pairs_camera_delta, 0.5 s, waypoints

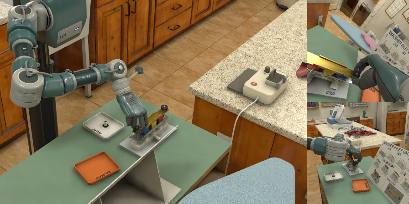R -59 93 1699, -2 84 54, 67 41 -62, 17, tips 18 31 124, 24 63 125, 5 62 125, -10 40 60, -21 40 54. Base. Camera 2045, 5 -80 -59

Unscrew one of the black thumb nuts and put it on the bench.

position x=+1 y=-1 z=+0 rotation rx=-0.2 ry=-2.2 rz=-1.8 grip=-16 thumb thumb_x=-2 thumb_y=+31 thumb_z=-14 index index_x=-3 index_y=-16 index_z=-6 middle middle_x=+0 middle_y=-14 middle_z=-7 ring ring_x=-1 ring_y=+2 ring_z=-3 little little_x=+0 little_y=+2 little_z=-3 | base forward=-1 left=+0 turn_left=+0.0
